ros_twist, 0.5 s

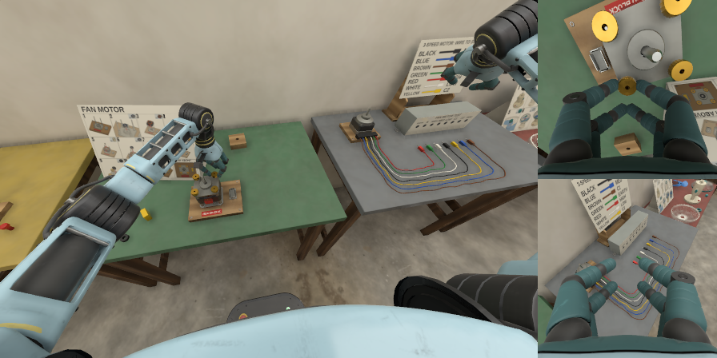R 523 -609 1239, 47 -67 -57, -82 -58 0, 28, tips 18 -22 131, 19 22 131, -19 22 131, -19 -23 131. L 584 105 939, 0 0 -100, 32 95 0, 19, tips 18 17 130, 19 -18 131, -19 -7 127, -19 6 127. Base. Camera 128 -15 1445, 60 -10 -79, -17 -99 0

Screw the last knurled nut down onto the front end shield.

right_twist: {linear: {x: 0.000, y: 0.000, z: 0.000}, angular: {x: 0.00, y: 0.00, z: 0.00}}
right_gripper: {position: 0.028}
right_thumb: {thumb_x: 0.000, thumb_y: 0.000, thumb_z: 0.000}
right_index: {index_x: 0.000, index_y: 0.000, index_z: 0.000}
right_middle: {middle_x: 0.000, middle_y: 0.000, middle_z: 0.000}
right_ring: {ring_x: 0.000, ring_y: 0.000, ring_z: 0.000}
left_twist: {linear: {x: -0.036, y: -0.017, z: 0.000}, angular: {x: -0.01, y: 0.00, z: -2.19}}
left_gripper: {position: 0.005}
left_thumb: {thumb_x: 0.000, thumb_y: 0.014, thumb_z: 0.007}
left_index: {index_x: 0.000, index_y: -0.020, index_z: 0.008}
left_middle: {middle_x: 0.000, middle_y: -0.017, middle_z: 0.008}
left_ring: {ring_x: 0.000, ring_y: 0.017, ring_z: 0.008}
cmd_vel: {linear: {x: 0.000, y: 0.000}, angular: {z: 0.000}}
